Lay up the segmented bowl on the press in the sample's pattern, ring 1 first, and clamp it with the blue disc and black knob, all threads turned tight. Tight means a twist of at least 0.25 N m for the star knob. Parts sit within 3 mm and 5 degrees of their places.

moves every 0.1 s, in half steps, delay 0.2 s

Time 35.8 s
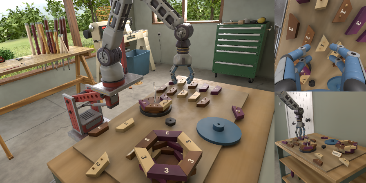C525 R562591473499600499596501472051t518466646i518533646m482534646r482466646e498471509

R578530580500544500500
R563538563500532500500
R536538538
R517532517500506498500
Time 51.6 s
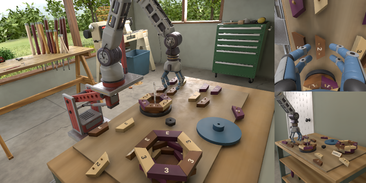C525 R546601476500600499583500444049t518468647i518532647m482534647r482468647e493469510

R500516500502500500500t500504500i500496500m500497500r500504500
R502532500t500508500i500493500m500493500r500507500
R502540500t500506500i500490500m500490500r500510500
R500532500t500506500i500495500m500494500r500505500
R500520500t500505500i500495500m500494500r500505500
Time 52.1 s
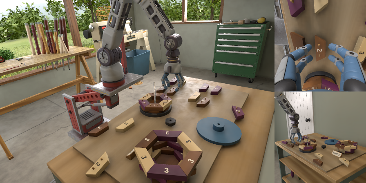C525 R547605476500600500583500444039t518473647i518528647m482529647r482472647e496471507

Rt500504499i500496499m500495499r500504499
Rt500508498i500489497m500489497r500511497
Rt500511496i500484495m500484495r500516495
Rt500509497i500486496m500487496r500513496
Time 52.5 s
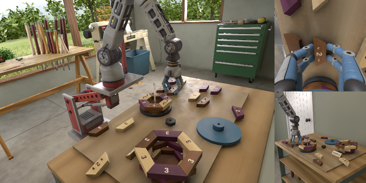C525 R547609476500600500583500444028t518478647i518522646m482522647r482478646e498472506

R500498500t500507498i500489497m500489497r500511497
R498480498500502500500t500506498i500491497m500491497r500509497
R490460494500506500500t500505499i500492498m500492498r500508498
R465438480500518500500i500493498m500493498r500507498
R438426465500532500500t500504498m500494498r500506498
